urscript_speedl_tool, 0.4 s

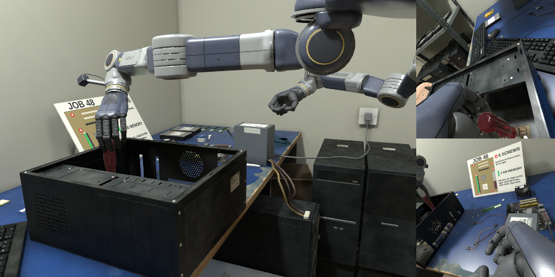R 271 197 1212, -27 56 -78, -92 9 39, 8, tips 18 30 106, 18 64 108, 7 43 74, -10 40 66, -21 40 59. L -266 218 845, 2 100 -1, 3 1 100, 23, tips 16 -28 125, 22 -67 126, 4 -64 125, -13 -59 121, -28 -61 109. Base. Camera 411, 0 24 97, 100 2 0

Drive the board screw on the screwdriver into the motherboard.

speedl(in_tool([0.001, -0.001, 0.000, 0.00, 0.00, 0.00]), a=5) # right
rq_move(233) # right
set_thumb([0.000, 0.000, 0.000]) # right
set_index([0.000, 0.000, 0.000]) # right
set_middle([0.000, 0.000, 0.000]) # right
set_ring([0.000, 0.000, 0.000]) # right
set_little([0.000, 0.000, 0.000]) # right
speedl(in_tool([-0.001, 0.000, 0.007, 0.00, 0.00, 0.00]), a=5) # left
rq_move(234) # left
set_thumb([0.000, 0.000, 0.000]) # left
set_index([0.000, 0.000, 0.000]) # left
set_middle([0.000, 0.000, 0.000]) # left
set_ring([0.000, 0.000, 0.000]) # left
set_little([0.000, 0.000, 0.000]) # left
set_base([0.000, 0.000, 0.000])
